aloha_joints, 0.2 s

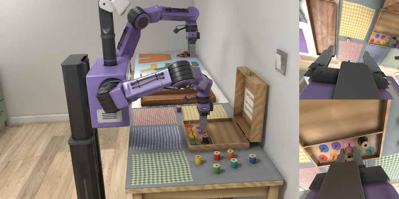R joints 112 12 58 93 -46 -75 91, 475 -6 75, 0 0 -100, 0 -100 0, 26. L joints 161 -15 -35 91 54 -99 -4, 469 368 358, 0 0 -100, 0 -100 0, 94. Torso joints 670. Base. Camera 230 -1493 762, -1 94 -34, 100 -1 -5
[2.804, -0.265, -0.619, 1.583, 0.935, -1.721, -0.078, 1.00, 1.960, 0.214, 1.017, 1.629, -0.807, -1.317, 1.585, 0.28, 0.670, 0.000, 0.000, 0.000]

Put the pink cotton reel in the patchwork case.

[2.805, -0.265, -0.619, 1.583, 0.935, -1.721, -0.078, 1.00, 1.956, 0.215, 1.015, 1.628, -0.811, -1.313, 1.582, 0.24, 0.670, 0.000, 0.000, -0.001]
